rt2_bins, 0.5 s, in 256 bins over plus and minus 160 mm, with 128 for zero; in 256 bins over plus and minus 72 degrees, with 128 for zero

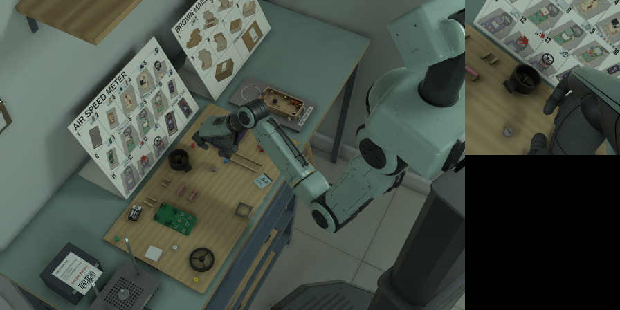R 611 76 830, -1 2 -100, 91 41 0, 20, tips 22 29 128, 23 83 130, 8 53 89, -13 48 80. Base. Camera -284 667 2288, 47 -35 -81, -61 -79 -1

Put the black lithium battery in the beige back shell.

0 124 236 127 127 128 133 210 128 128 128 128 128 128 128 128 128 128 128 128 128 128 128
